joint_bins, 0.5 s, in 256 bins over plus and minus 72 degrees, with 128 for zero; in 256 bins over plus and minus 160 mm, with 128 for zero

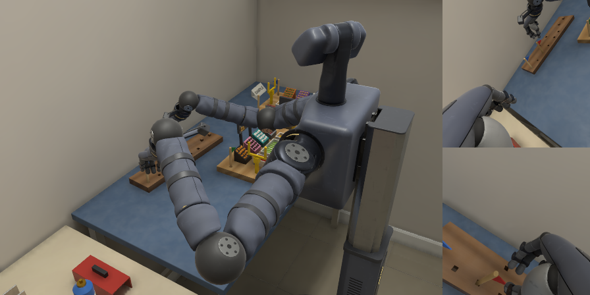R joints 57 7 -43 72 16 -86 42, 691 -68 145, 0 0 -100, 99 -10 0, 18, tips 15 30 124, 24 63 125, 6 63 125, -10 40 66, -21 40 59. L joints 113 95 -86 130 101 -75 8, 380 329 323, 0 0 -100, -87 50 0, 96, tips 15 9 124, 21 -103 125, 4 -103 125, -12 -104 122, -27 -99 105. Torso joints 751. Base. Camera -245 1009 976, 46 -71 -53, -85 -52 -3

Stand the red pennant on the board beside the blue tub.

125 128 128 127 127 132 128 47 128 128 128 128 128 128 128 128 128 128 128 128 128 128 128 128 128 128 128 128 128 128 255 128 128 128 128 128 128 128 128 128 128 128 128 128 128 128 128 128 128 128
